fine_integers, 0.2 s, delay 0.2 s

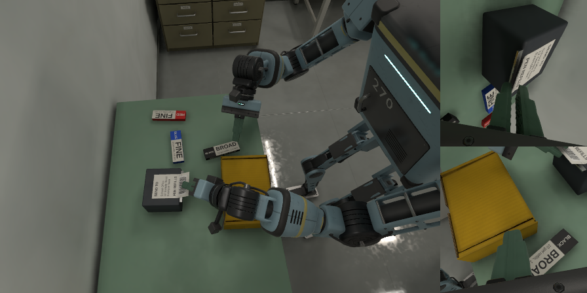R 491 -107 129, 32 64 -70, 90 -44 1, 0. L 668 -1 96, 59 -58 -56, 60 -16 79, 8. Base. Camera 645 281 837, -12 -46 -88, -97 26 0
49081,-10657,12908,-21895,-13624,-9199,0,66757,-70,9576,18565,11456,2776,755,0,0,0

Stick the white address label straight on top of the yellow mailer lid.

49077,-10665,12870,-21894,-13622,-9195,26,66621,-60,9777,18520,11466,2710,0,21,-9,-3
